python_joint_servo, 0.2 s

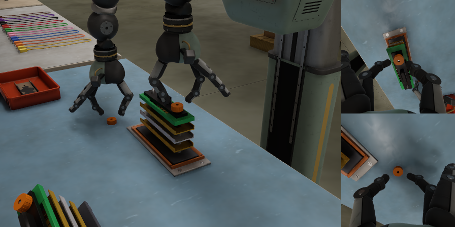R joints 111 18 -133 106 -50 9 -150, 496 -114 40, 1 1 -100, 81 -59 0, 39, tips 0 -30 145, 23 101 131, 0 27 146, -23 102 129. L joints 120 31 -117 125 -66 14 -19, 426 130 156, 1 0 -100, 94 -35 1, 33, tips 0 26 145, 23 -102 129, 0 -24 146, -23 -102 129. Torso joints 729. Base. Camera 813 776 488, -44 -78 -45, -87 50 -1
right.servo_j([1.936, 0.317, -2.329, 1.852, -0.864, 0.163, -2.624])
right.gripper.move(0.039)
right.move_thumb(0.000, -0.030, 0.145)
right.move_index(0.023, 0.101, 0.131)
right.move_middle(0.000, 0.027, 0.146)
right.move_ring(-0.023, 0.102, 0.129)
left.servo_j([2.090, 0.533, -2.046, 2.184, -1.159, 0.242, -0.334])
left.gripper.move(0.033)
left.move_thumb(0.000, 0.026, 0.145)
left.move_index(0.023, -0.102, 0.129)
left.move_middle(0.000, -0.024, 0.146)
left.move_ring(-0.023, -0.102, 0.129)
torso.move(0.729)
base.move(0.000, 0.000, 0.000)

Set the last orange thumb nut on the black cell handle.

right.move_index(0.023, 0.103, 0.129)
right.move_middle(0.000, 0.028, 0.146)
right.move_ring(-0.023, 0.102, 0.130)
left.servo_j([2.048, 0.540, -2.010, 2.175, -1.197, 0.225, 0.155])
left.move_ring(-0.023, -0.101, 0.130)
